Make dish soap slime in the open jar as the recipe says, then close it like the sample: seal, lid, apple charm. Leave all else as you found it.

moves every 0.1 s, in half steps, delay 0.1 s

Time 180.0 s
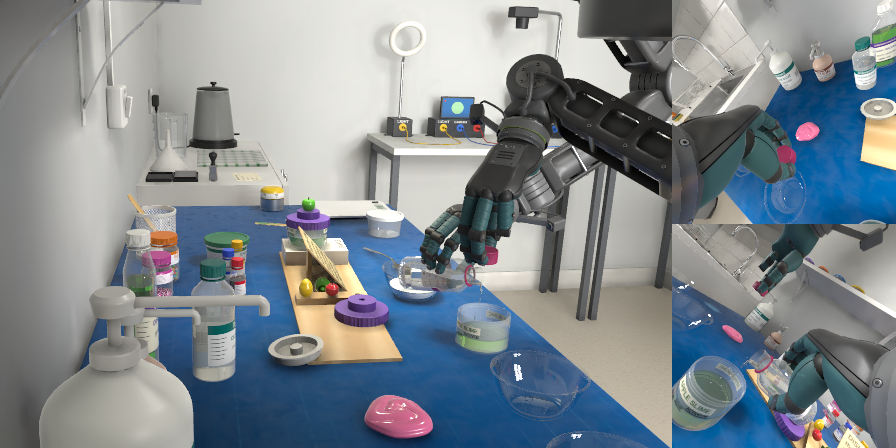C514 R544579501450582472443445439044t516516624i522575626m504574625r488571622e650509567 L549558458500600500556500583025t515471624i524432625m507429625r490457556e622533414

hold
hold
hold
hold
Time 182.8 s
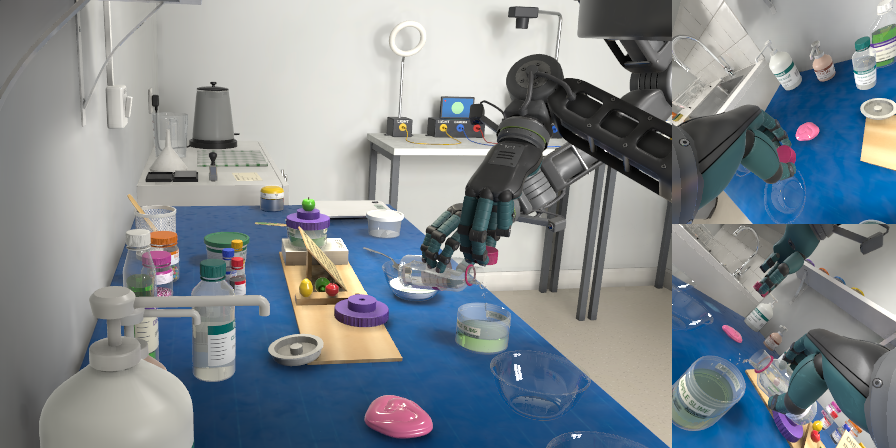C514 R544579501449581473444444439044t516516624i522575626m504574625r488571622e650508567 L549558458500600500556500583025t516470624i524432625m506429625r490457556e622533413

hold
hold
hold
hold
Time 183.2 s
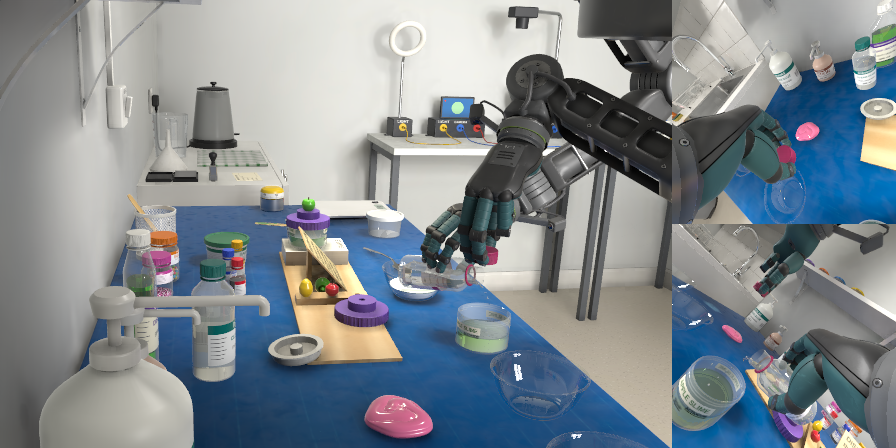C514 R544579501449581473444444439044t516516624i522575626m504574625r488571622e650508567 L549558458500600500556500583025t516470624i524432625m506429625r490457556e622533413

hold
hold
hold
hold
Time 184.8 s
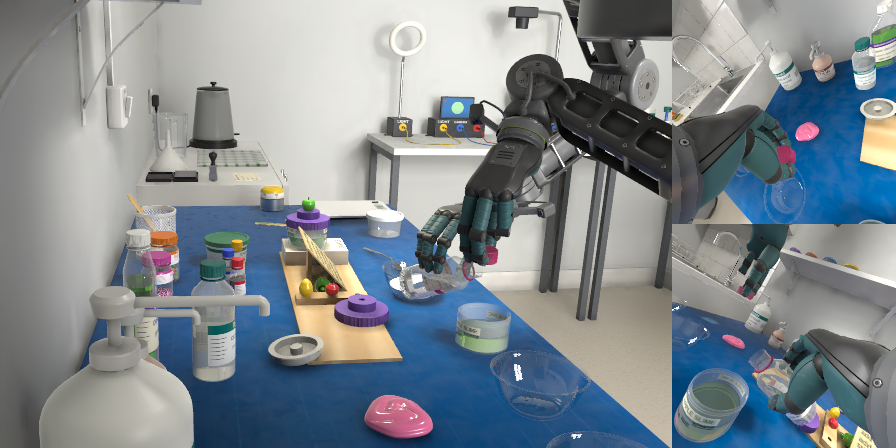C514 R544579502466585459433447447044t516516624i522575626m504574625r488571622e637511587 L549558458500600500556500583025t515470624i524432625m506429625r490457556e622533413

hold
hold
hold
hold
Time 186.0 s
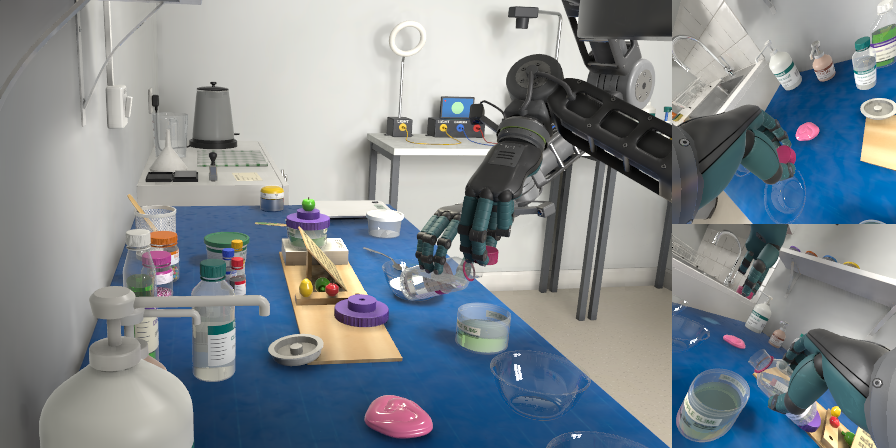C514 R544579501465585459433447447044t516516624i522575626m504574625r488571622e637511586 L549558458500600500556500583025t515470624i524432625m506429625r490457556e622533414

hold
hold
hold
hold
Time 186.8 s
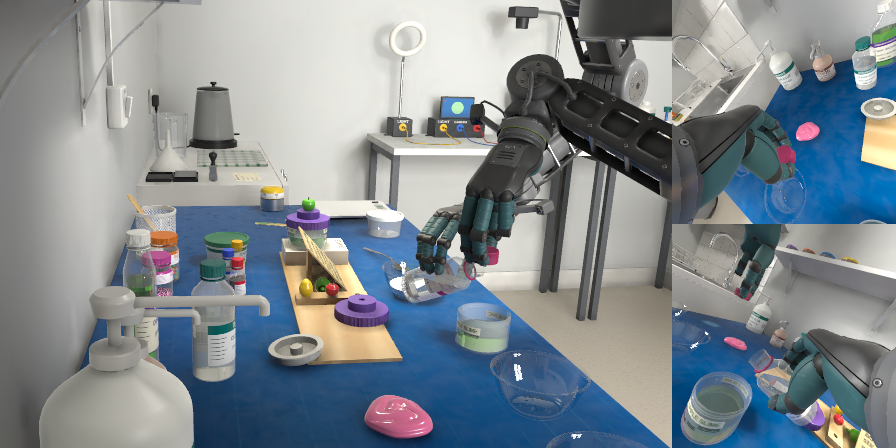C514 R545579501472584454429449451044t516516624i522575626m504574625r488571622e631511593 L549558458500600500556500583025t515470624i524432625m506429625r490457556e622533413

R491500496471500465500
R478500491468502462500
R452498485469502464500
R435496472473502467500
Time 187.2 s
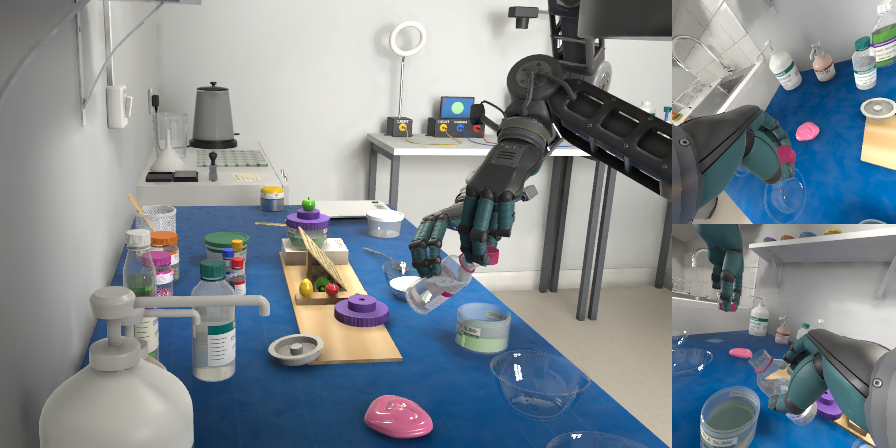C514 R544579499490578438419458460044t516516624i522575626m504574625r488571622e620511599 L549558458500600500556500583025t515470624i524432625m506429625r490457556e622533413

R424494458473502467500
R425492443469502464500
R447492426466502461500
R475492414466504461500 L498496500
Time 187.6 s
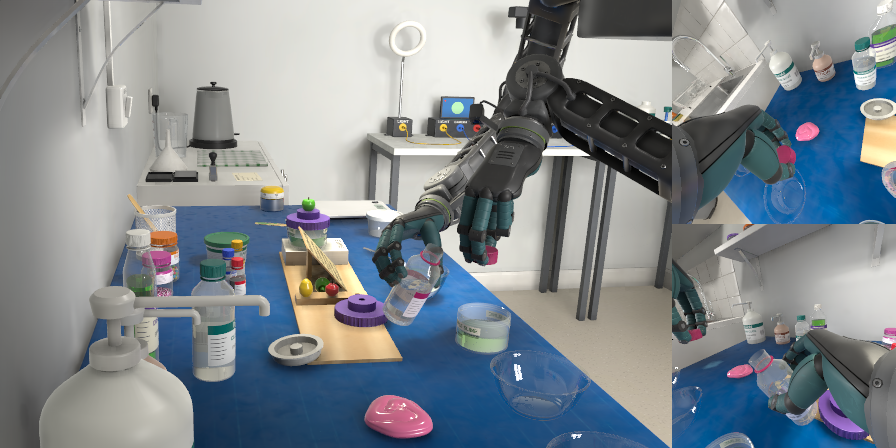C514 R528577488510560421408474469044t516516624i522575626m504574625r488571622e593518598 L549558458500600500556500583025t515470624i524432625m506429625r490457556e622533413

R511494410467504464500e490542438 L487482503e500502525
R533496413471502467500e519540435 L474468506e499506547
R541506429475502474500e531534437 L460474513e482506549
R535516447484502482500e529526445 L449492515
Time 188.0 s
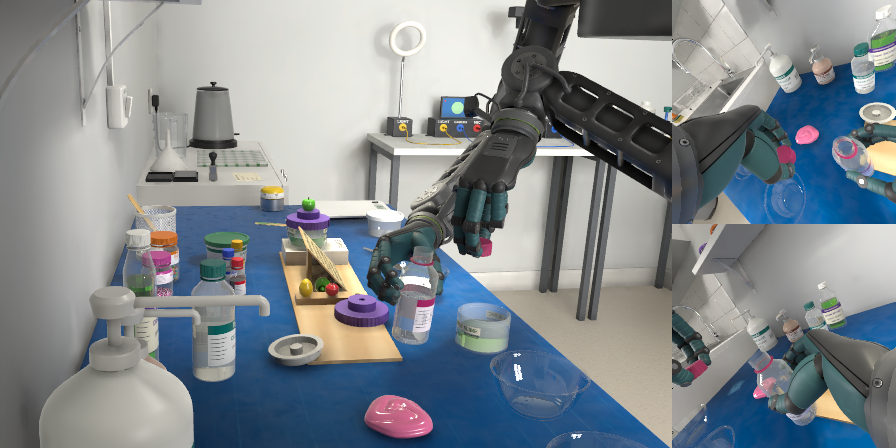C514 R532576470522536409404493474044t516516624i522575626m504574625r488571622e594526585 L545554459500600500556500583025t515470624i524432625m506429625r490457556e620534421

R519528470490502489500e525520456 L450514513
R509534488497500495500e516514467 L461530509
R504526499e508508481 L480524506
Re504502493 L493510503
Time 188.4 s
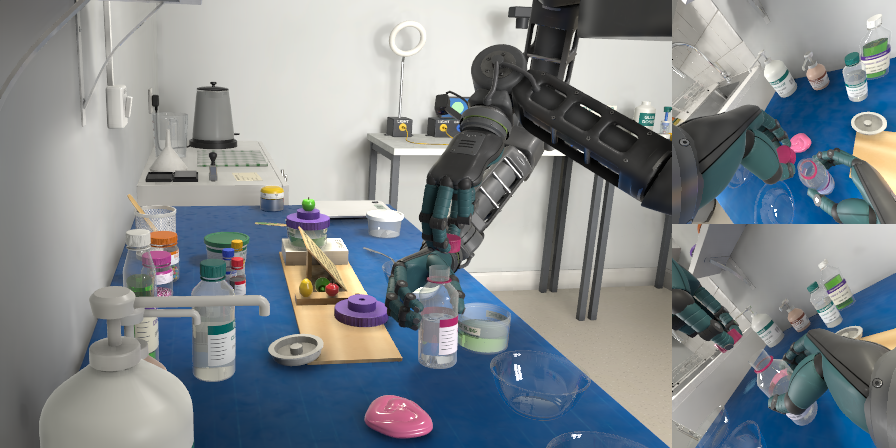C514 R535581464523529407403498475044t516516624i522575626m504574625r488571622e597529578 L536557462500600500556500583025t515470624i524432625m506429625r490457556e615535424

hold
hold
hold
hold
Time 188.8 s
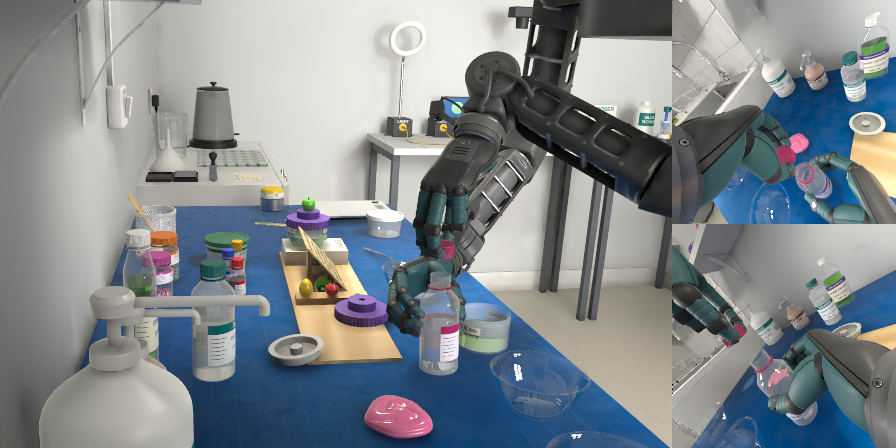C514 R535582464523530407403498475044t516516624i522575626m504574625r488571622e598529577 L535558462500600500556500583025t515470624i524432625m506429625r490457556e615535424

hold
hold
hold
hold
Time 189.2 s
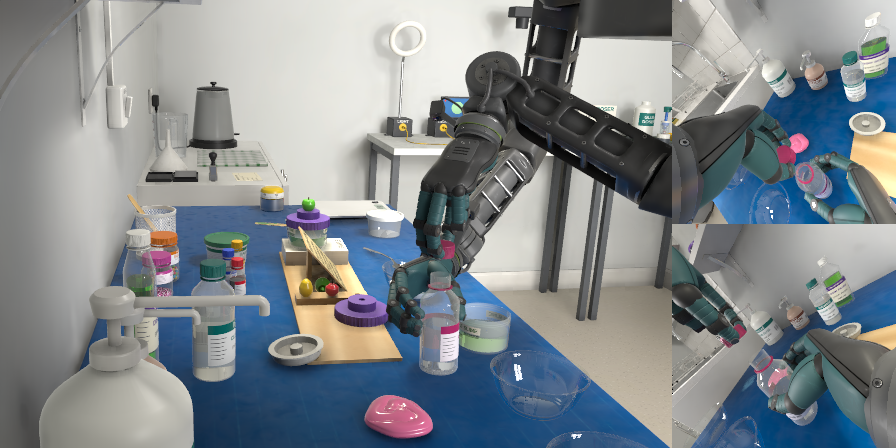C514 R535582464523530407403498475044t516516624i522575626m504574625r488571622e598529578 L535558462500600500556500583025t515470624i524432625m506429625r490457556e615535424

R498502500501500502500 L500504500
R498506500503500503500 L500508500
R499508498505500503500 L500512500
R500508498507500506500 L500512500
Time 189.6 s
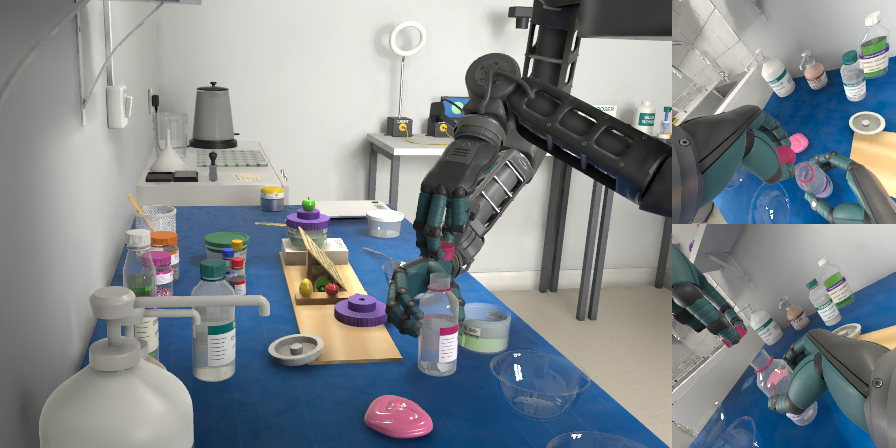C514 R535583464523531408403497475044t516516624i522575626m504574625r488571622e597529577 L536559462500600500556500583025t515470624i524432625m506429625r490457556e616535424

R500508498 L500512500
R500508500 L500512500
R500508500 L500508500
R500506500 L498504500
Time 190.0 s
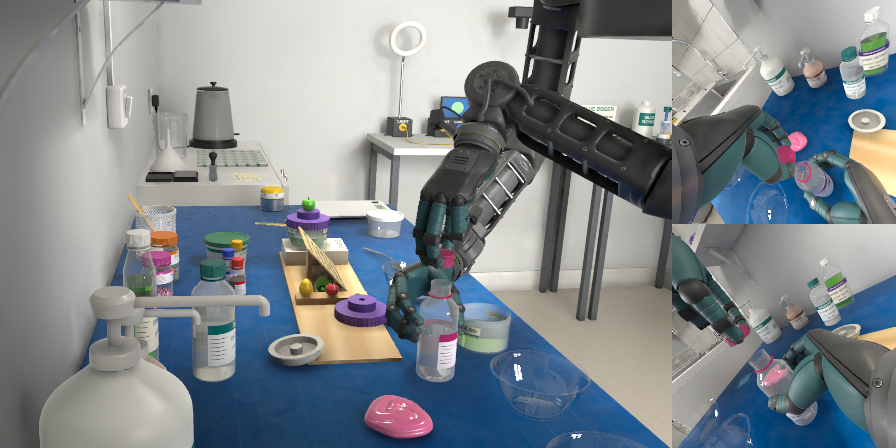C514 R535584464522534409403495475044t516516624i522575626m504574625r488571622e598530576 L536561462500600500556500583025t515470624i524432625m506429625r490457556e616535424

R500508500502500500500
R500500500500500500500 L500498500
R501498502
hold
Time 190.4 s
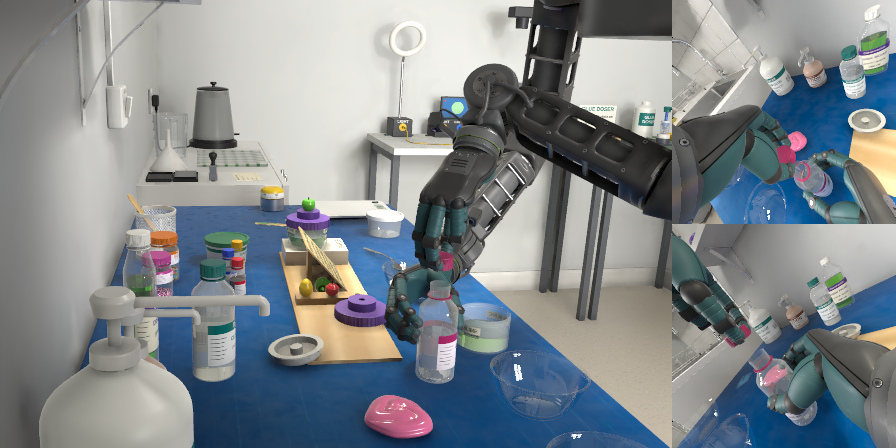C514 R535585463522534409403495475044t517516624i522575626m504574625r488571621e598530576 L535561462500600500556500583025t515470624i524432625m506429625r490457556e616535424

R500500500
L500500500
hold
R500500500502500500500 L500502500
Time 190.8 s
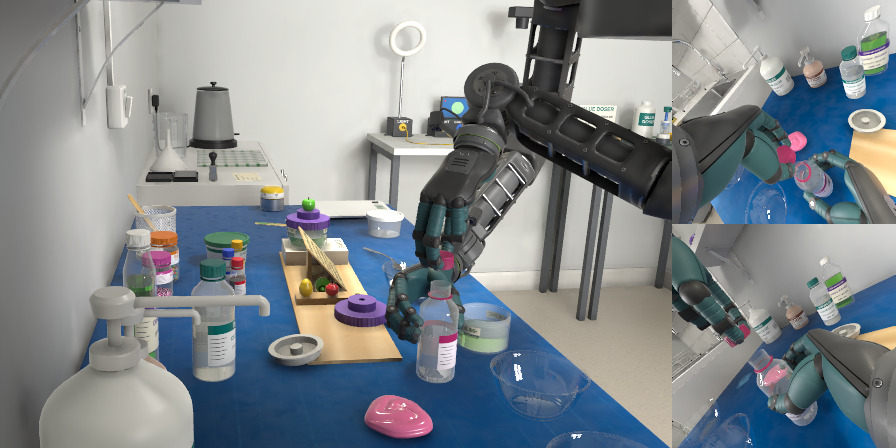C514 R535585463522534409403495475043t516516624i522575626m504574625r488571621e598530576 L536561462500600500556500583025t515470624i524432625m506429625r490457556e616535424

L501506502
L501510504
R500500502 L503510507
L503510505t502485496i498509498m501508498
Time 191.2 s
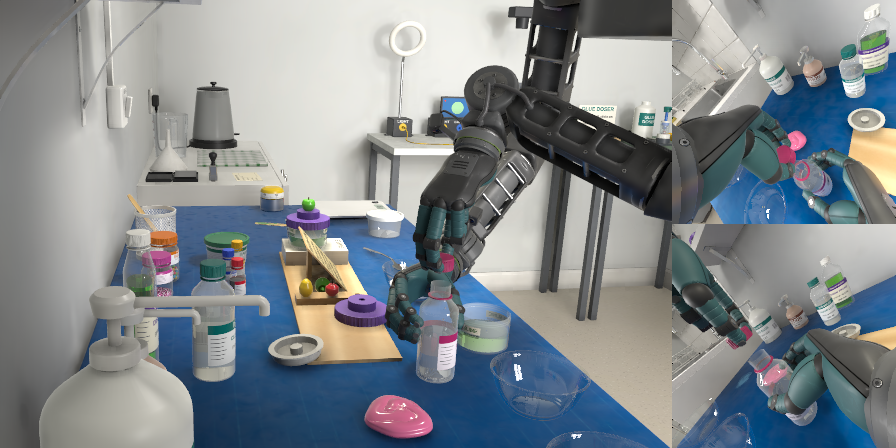C514 R535585463522535409403495475043t516516624i522575626m504574625r488571621e598530576 L536563463500600500556500583025t515470624i524432625m506429625r490457556e617535424

L503510505
L501510504
L501510504
L501512504
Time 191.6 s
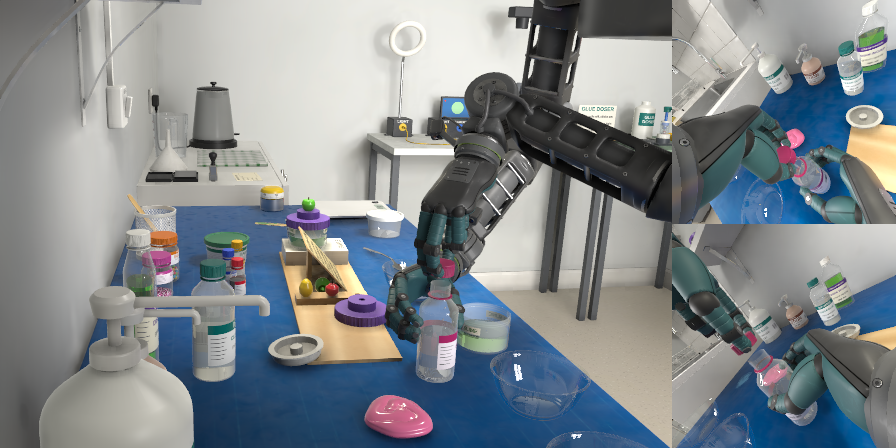C514 R535585464522535409403495475043t516516624i522575626m504574625r488571621e598530576 L536565464500600500556500583025t515471624i523432625m507430625r490457556e617534425

L503512505
L503510507
L503510505
L501510502
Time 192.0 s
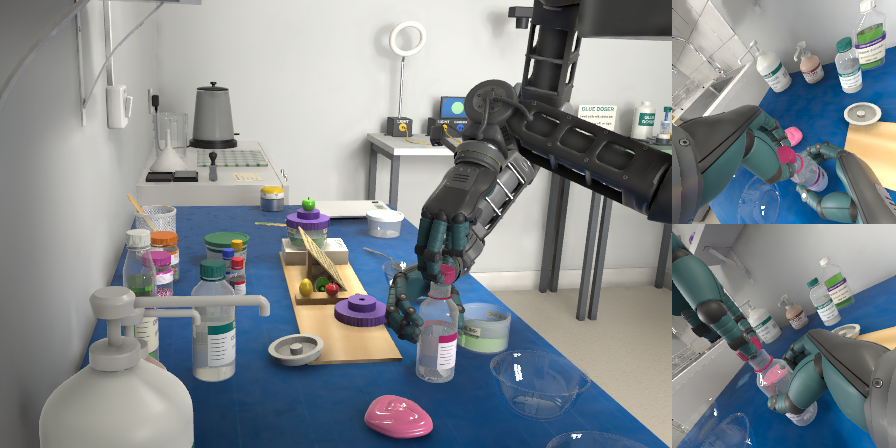C514 R535585464522535409403495475043t516516624i522575626m504574625r488571621e598530576 L537567465500600500556500583025t515471624i523432625m507430625r490457556e618534425

L500510500
L498508500
L500508500
L500508500
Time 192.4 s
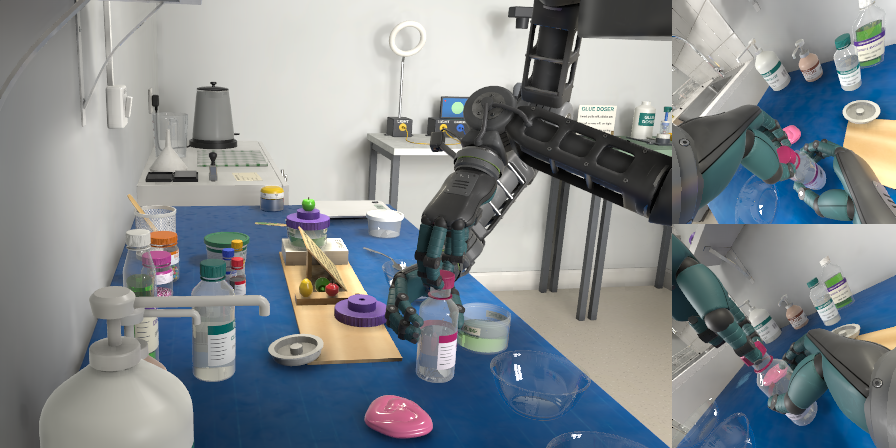C514 R535585464522535409403495475043t516516624i522575626m504574625r488571621e598530576 L537569465500600500556500583025t515471624i523432625m507430625r490457556e618534425

L500510500
L500508500
L500508500
hold
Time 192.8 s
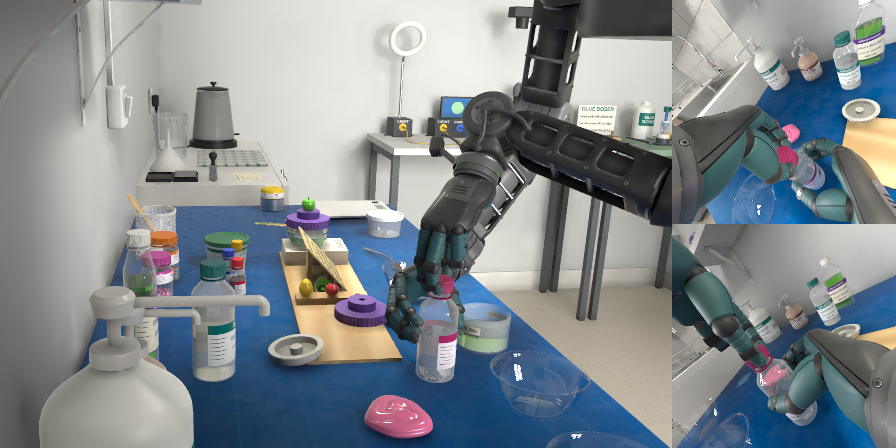C514 R535585464522535409403495475044t516516624i522575626m504574625r488571621e598530576 L537571465500600500556500583025t515471624i523432625m507430625r490457556e618534425

L500500500
hold
hold
hold
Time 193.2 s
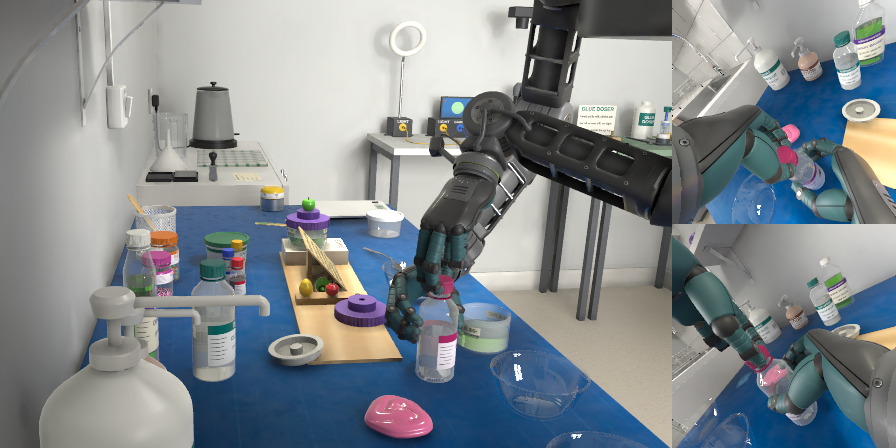C514 R535585464522535409403495475043t516516624i522575626m504574625r488571621e598530576 L537571465500600500556500583025t515471624i523433625m507430625r490457556e618534425

hold
Rt501539488i499478494m501488496
hold
L502500500500516500500
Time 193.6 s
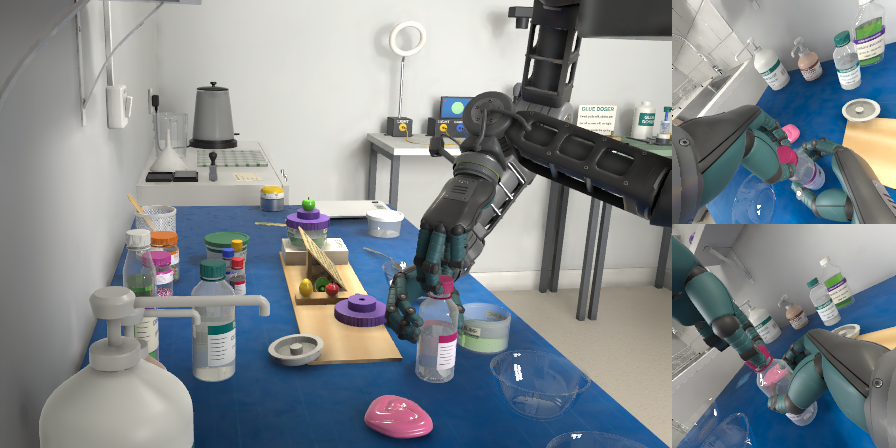C514 R535585464522535409403495475043t516516624i522575626m504574625r488571621e598530576 L537571465500600500556500583025t515471624i523433625m507430625r490457556e618534425

L502500500500536500500t501484495i499507498m500507498
L502502499500558500500
L500500498500572500500
L500500498500580500500e494480394
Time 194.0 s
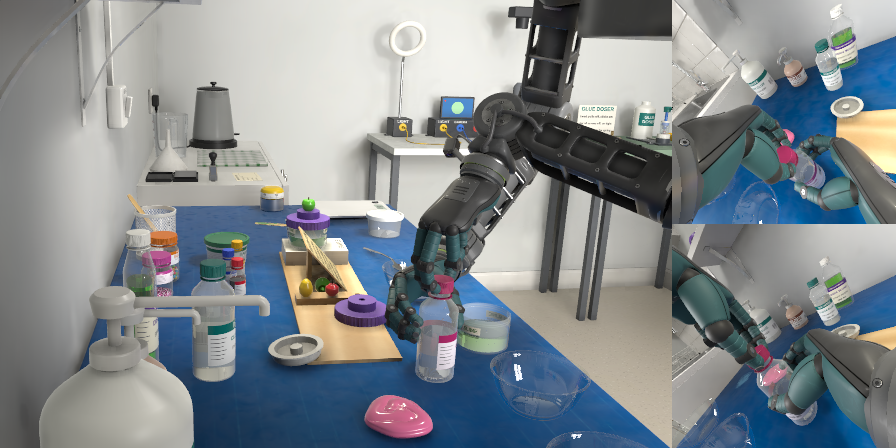C514 R535585464522535409403495475043t516516624i522575625m505574625r488571621e598530576 L537571465500600500578500563025t516471624i523432625m507430625r490457556e620533412

L500500498500582500500
L500500498502582500500
L500500498502582500500e473458395
L499498498500582500500
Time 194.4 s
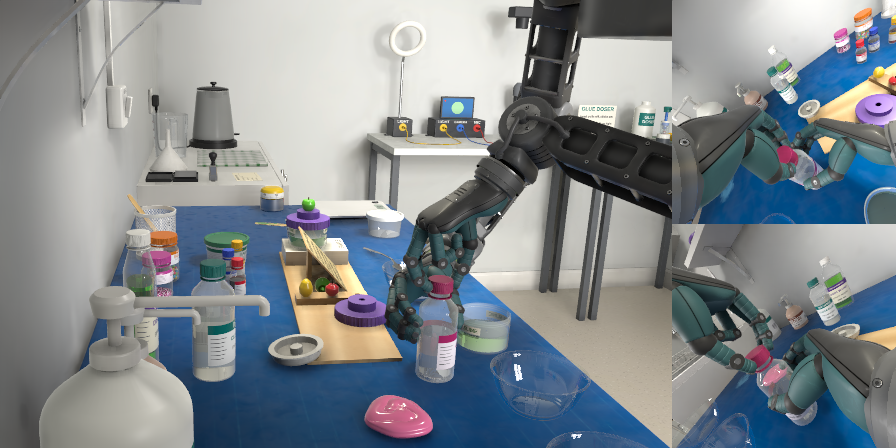C514 R535585464522535409403495475043t516516624i522575625m505574625r488571621e598530576 L538571465500600500600500509025t516471624i523432625m507430625r490457556e616526390

L499498498500582500500
L498498500502582499500
L498498500502582499500
L497498497502582500500
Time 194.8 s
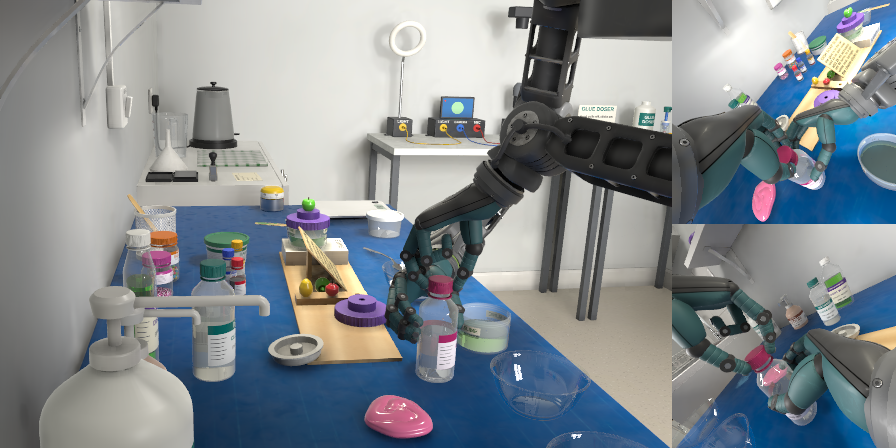C514 R535585464522535409403495475043t516516624i521575625m505574625r488571621e598530576 L538571464500600500587499451025t516471624i523432625m507430625r490457556e606516373

L497498497502582500500
L496498499500582500500
R502502500500500502500 L494498499500582500500
R502504500499500504500 L494498501500582498500t499484496
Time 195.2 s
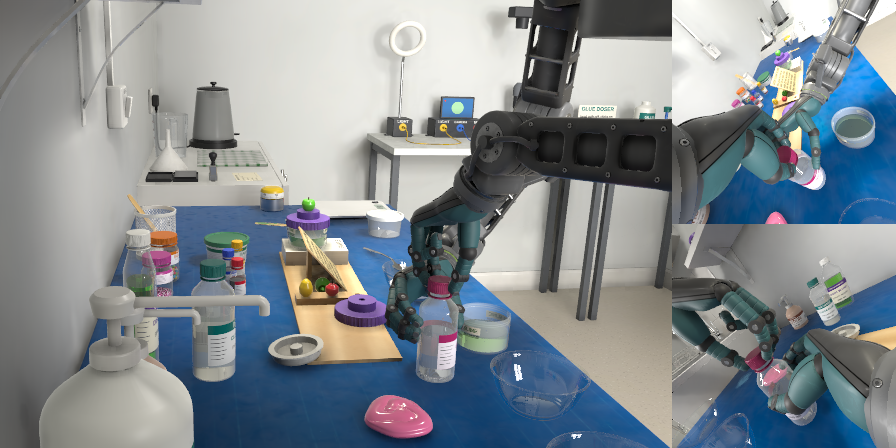C514 R535585464522535409403495475043t516516624i521575625m505574625r488571621e598530576 L538571464500600499545499411025t516471624i523432625m507430625r490457556e591505365

L494498499500582498500
R502506500 L496498501500584498500
R502506500499498504500 L495498503502584500500
R504508501 L495498503502584500500
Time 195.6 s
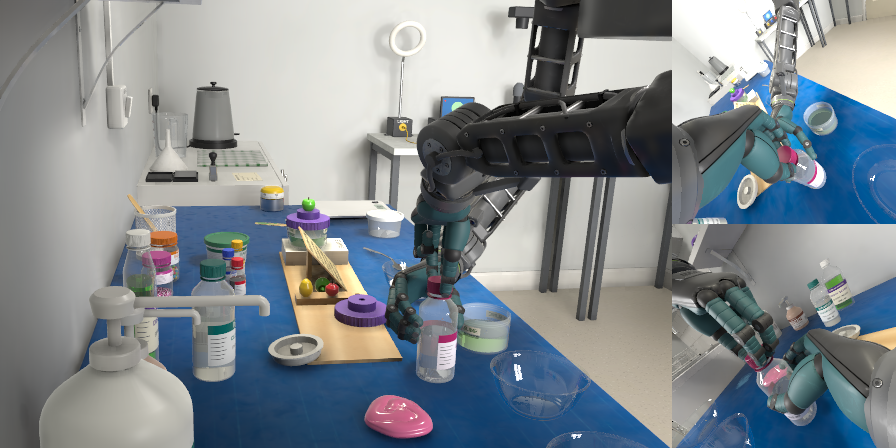C514 R535585464521534408403493475043t517516624i522575625m505574625r488571621e599530575 L538572463500600499495499400025t516471625i523432625m507430625r490457556e581501367

R504508501501500504500 L495498503500584500500
R504508501t498538488i499477494m500488497 L495496503498584500500
R506510501501500502500 L497496505498582500500
L497498505500582498500t498484495
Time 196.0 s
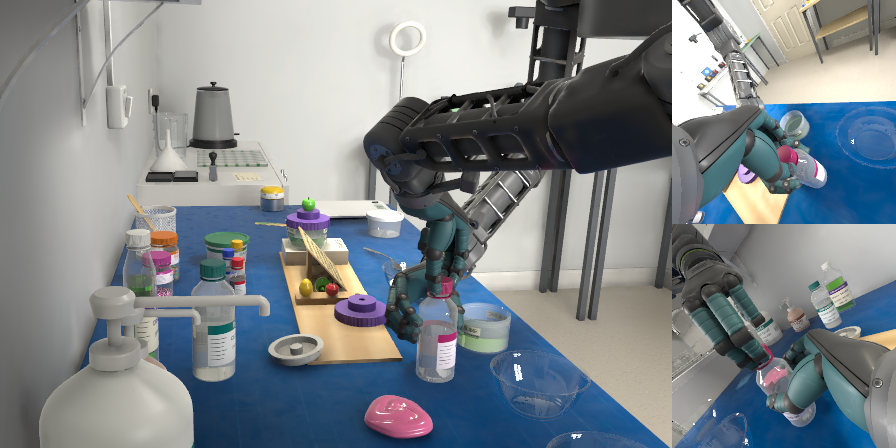C514 R535585464520534408404491475043t519516624i522575625m505574625r488570621e601530574 L537572463499600500434499425025t516471625i523432625m507430625r490457556e566501377

L495498505500584498500e437492559
R504510499t496538488 L497498505498584500500
L497498505498582501500
L499498506498572500500
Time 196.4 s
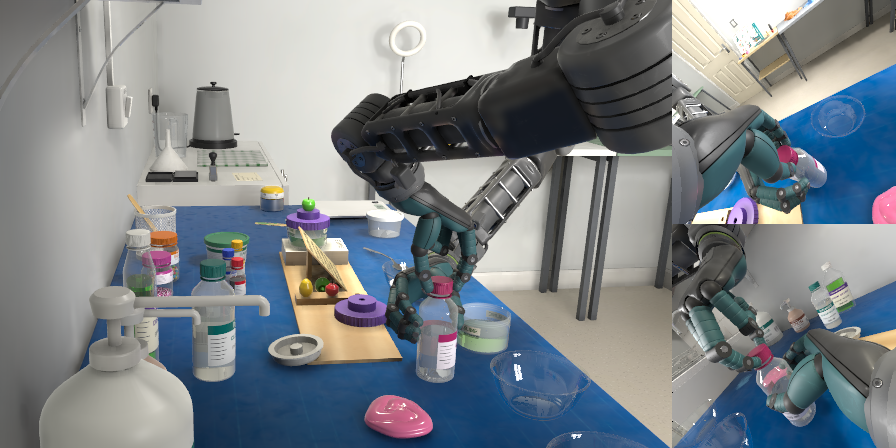C514 R535585464520534408404490475043t519516624i522575625m505574625r488570621e601531574 L537572463500600500403500474025t516471625i523432625m507430625r490457556e555499389

L497498505500560500500
L497496505500538500500
hold
Rt495538488
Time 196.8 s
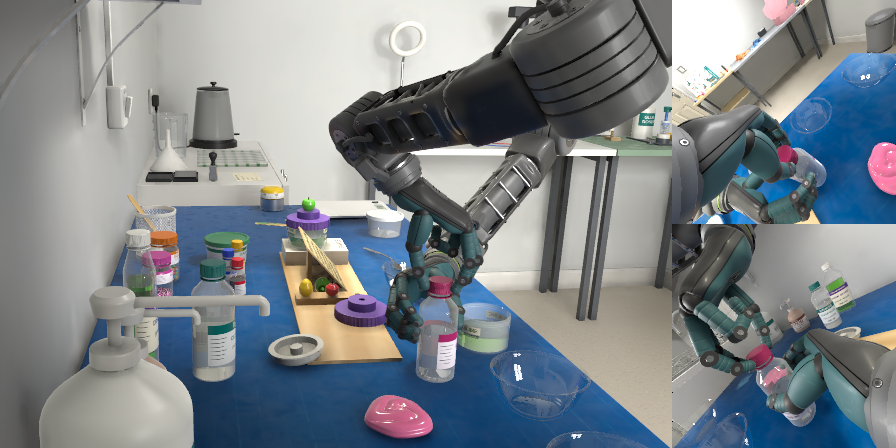C514 R535585464520534408404490475043t519516624i522575625m505574625r488570621e601531574 L536572463501600500400501510025t516471624i523431625m507430625r490457556e550499394

Lt497485495i500508498
Lt497483494i499509498m500508497
Lt499471488i498515496m499514494
L499498506500502502500t502462481i497521493m499520491
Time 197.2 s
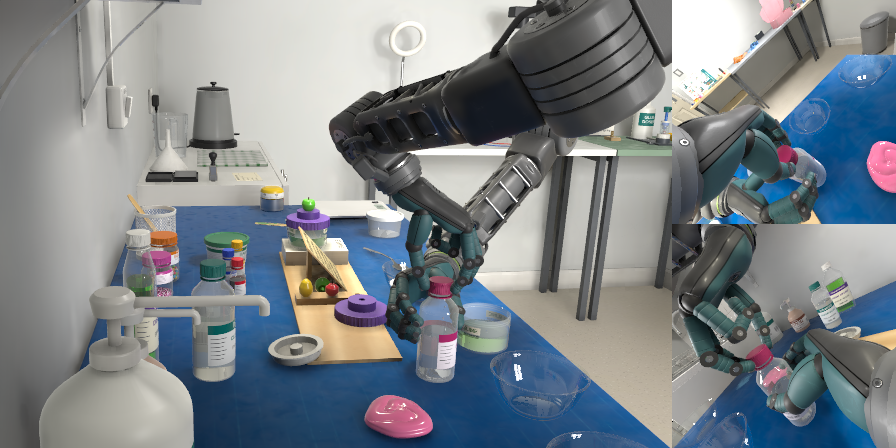C514 R535585464520534408404490475043t518516624i522575625m505574625r488570621e601531574 L536572463501600500400501510025t515470624i524432625m507429625r490457556e550499394

L500496508500508502500t502462481
Rt494538488 L500496508500518502500i497521493m499521491
L499496506500524500500
L499496504500524500500
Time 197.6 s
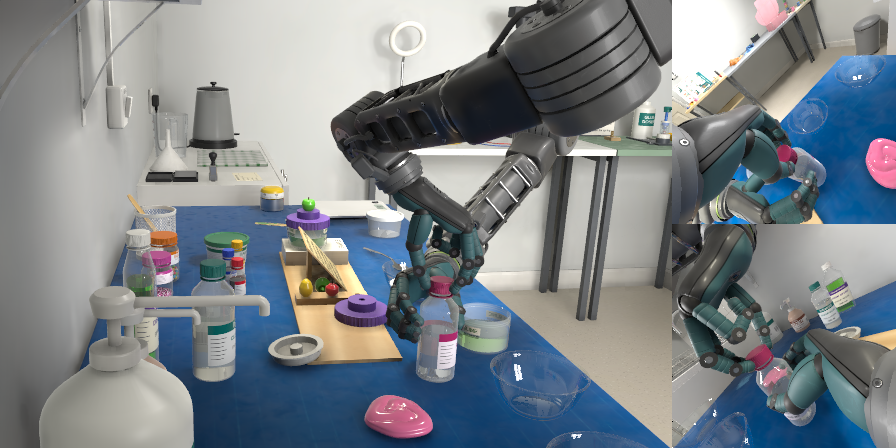C514 R535585464520534408404490475043t518516624i522575625m505574625r488570621e601531574 L537572463500600500402500518023t515469624i524433625m506429625r490457556e549498396

L499496504500524502500
L501496506500526502500
L501496506500526502500
L499496506500526500500e486488517
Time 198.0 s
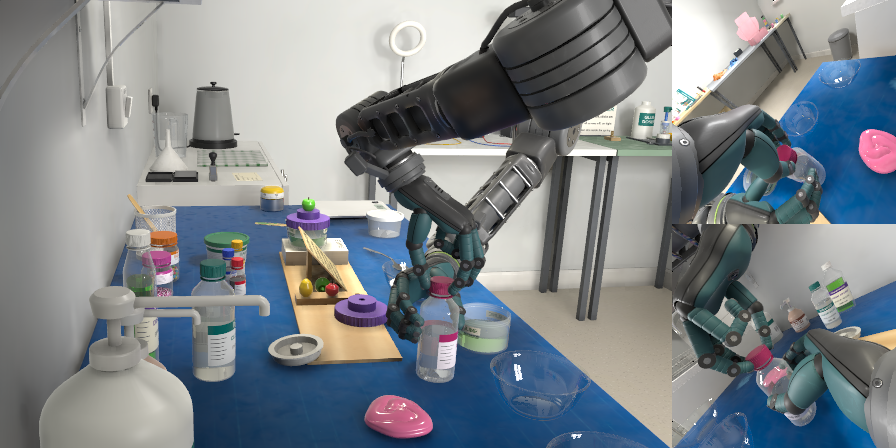C514 R535585464520534408404490475043t518516624i522575625m505574625r488570621e601531574 L537572463500600500406500535022t517469624i524432625m505430625r490457556e547497399

L499496506500526500500
L499496506500526502500
Rt493538488 L501496504500526502500e484484515
L499496504500526502500t497463481m501519492e477474517
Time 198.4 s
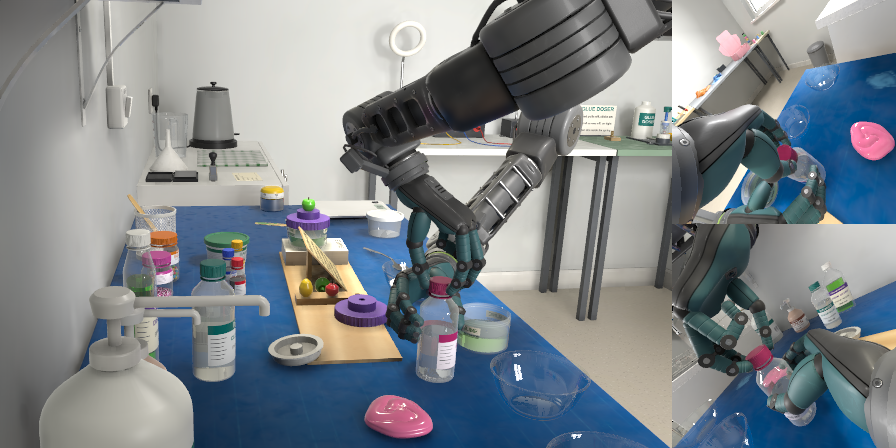C514 R535585464520534408404490476043t518516624i522575625m505574625r488570621e601530573 L537572463500600500414500551022t519468624i523432625m505431625r490457556e545495401

L499496504500522500500
L499496504500514500500
L499496504500510502500t495463481
L499496504500510502500
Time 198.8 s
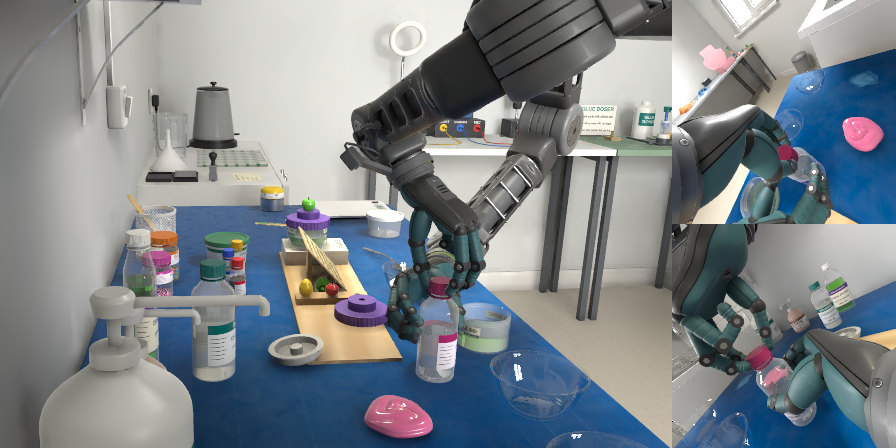C514 R535585464520534408403490476043t518516624i522575625m505574625r488570621e602530573 L537572463500600500420500560022t520468624i523432625m506431625r490457556e543492403

L499496504500512502500
L499496504500512500500t494463481
L499496506500510500500
L499496504500510502500
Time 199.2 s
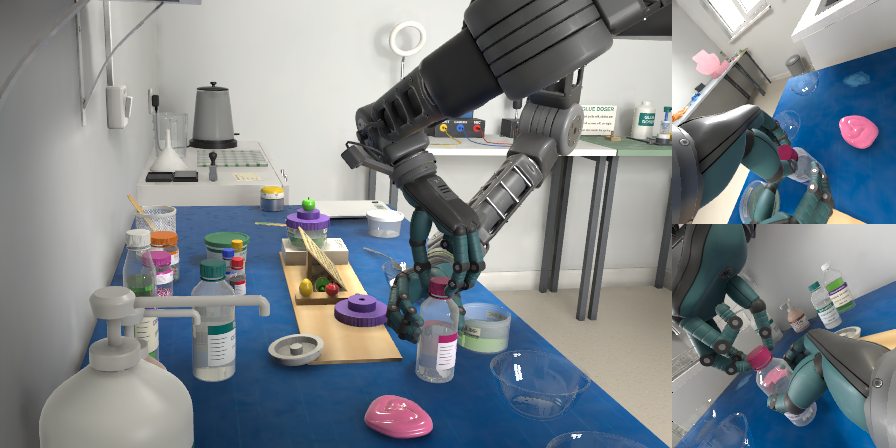C514 R535585464519534408403490476043t518516624i522575625m505574625r488570621e602530573 L537572463501600500424500565022t520469624i523432625m506431625r490457556e542492404

R500500500500500500500t492538488 L500500500500498500500t492463481
hold
L500500500
hold
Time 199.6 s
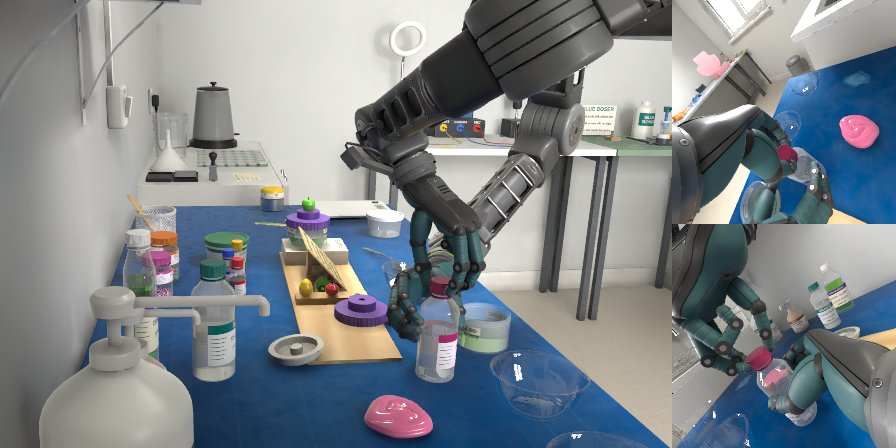C514 R535585464519534408403491477043t516516624i521575625m504574625r488570621e602530573 L537572463501600500423500564022t518469624i523432625m506431625r490457556e543492403

R500502500 L500500500500504500500
L500500500t494473488i499515495m500514495
Lt497492498i500505499m500504499
Lt500501500i500499500m500499500
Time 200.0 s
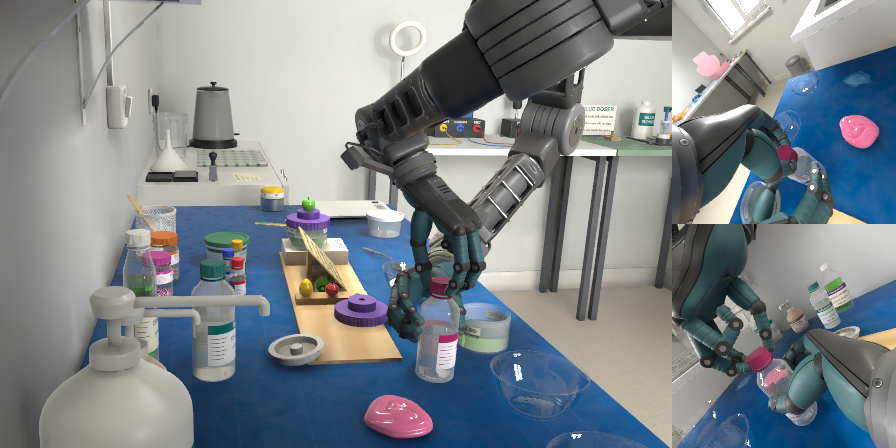C514 R535585464519534408403491477043t516516624i521575625m504574625r488571621e602530573 L537572463501600500424500565023t519469624i524432625m506430625r490457556e543492403

Lt500503500i499497500m500497500
Lt498506500i499495500m500495500
Lt496522500i500482500m501481500r500502505
Lt497532500i500471499m501467499r500502506
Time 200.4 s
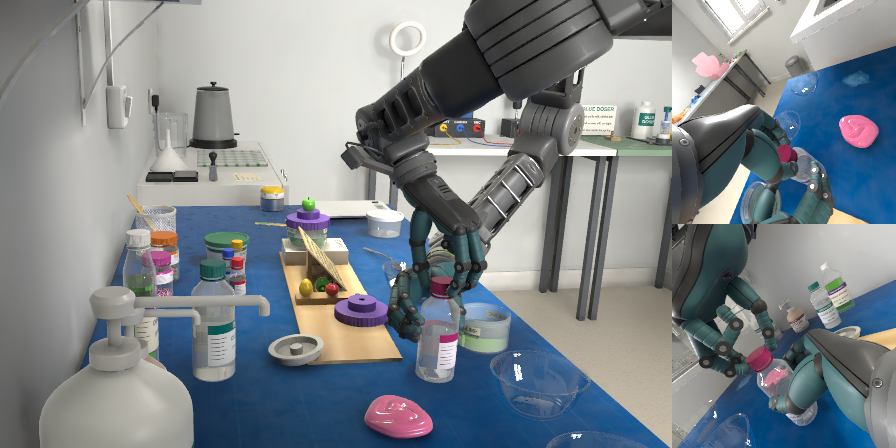C514 R536584464519534408403491476043t515516624i521575625m504574626r488571621e602530574 L537572463501600500424500565033t519474624i523427626m506426625r490457556e543492404

Lt498534499i500470498m501469499r500502506
Li500483498m500483499r500501505
Lt499510498i500494499m500497500r500500504
hold
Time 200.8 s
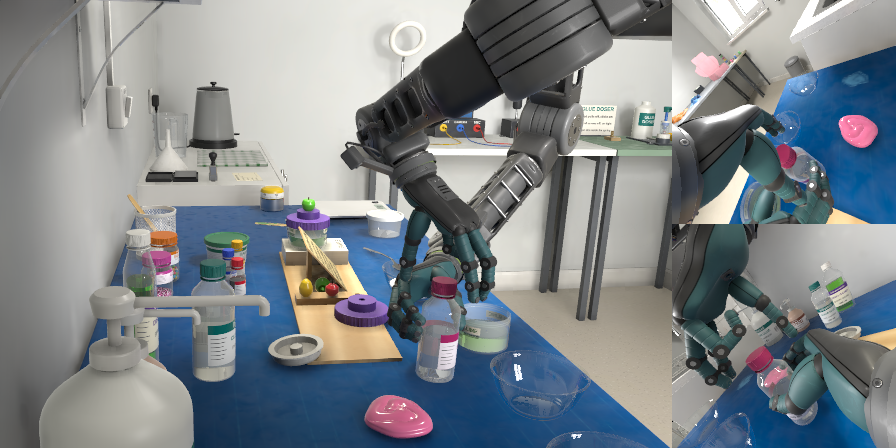C514 R536584464520534408403491476043t514516624i521575625m504574626r488571621e602530574 L537572463501600500425500566096t516510624i523395624m507393625r490460564e543492404

Rt497538488i500478495m500487496r501495499
hold
hold
hold
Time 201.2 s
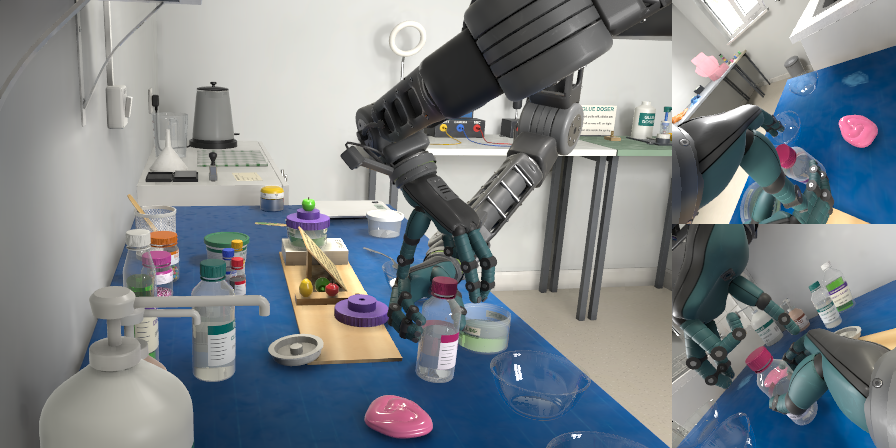C514 R536584464520534408403491476043t515516624i522575626m504574626r488571622e602530574 L537572463501600500425500566096t515511623i523395624m507395625r490460566e543492404

hold
L500496500
L500484500e490480498
L500468500e482464496
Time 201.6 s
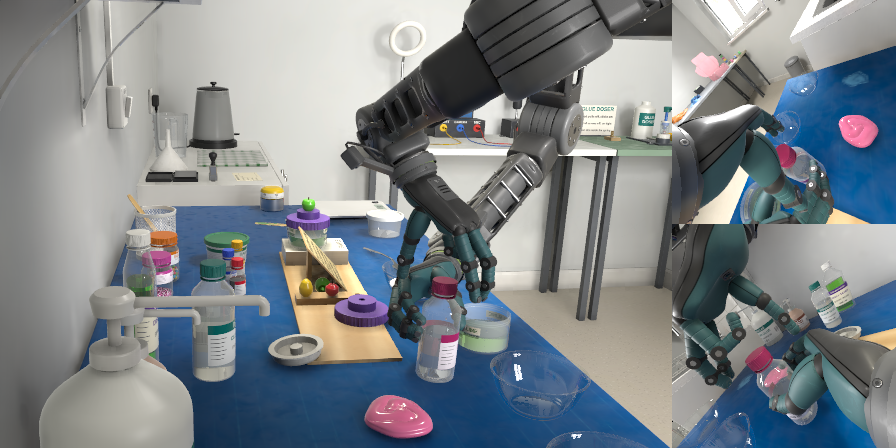C514 R536584464520534408403491476043t515516624i522575626m504574626r488571622e602530574 L537571463501600500424500566096t515511623i523395624m507395625r490460566e542491403

L501454496500502502500e482458490
Rt498538488 L508450492499504504500e484452482
L520458478500512510500e487450474
L528472469501516513500e497460469
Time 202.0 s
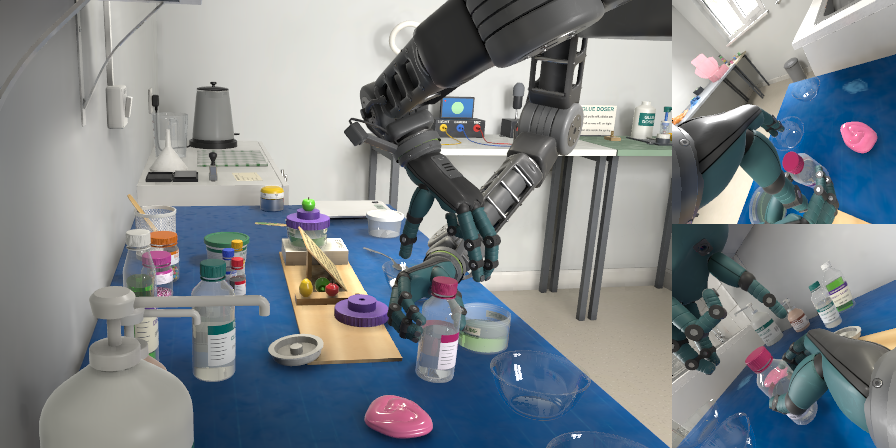C514 R536584464520534408403491476043t515516624i522575626m504574626r488571622e602530574 L538562462498600500426499567096t515511623i523395624m507395625r490460566e538481400

Re513502487 L520486478500510508500
Re524504477 L508496494
Re532506470 L500500500
R498502501e532504466
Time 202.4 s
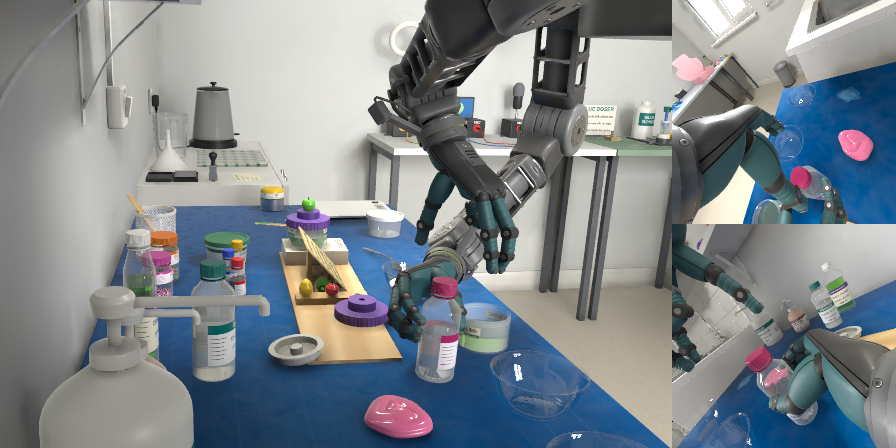C514 R536584464520534408403491476043t515516624i522575626m504574626r488571622e605531570 L541559458493600501431494572096t515511623i523395624m507395625r490460566e539479397

Rt499538488r500496499e534504461
R498496500500500500500e525500473 L509504488499508504500
R496480501502500499500e503498505 L531508462498520516500
R483466504503502497500 L550514442498530526500
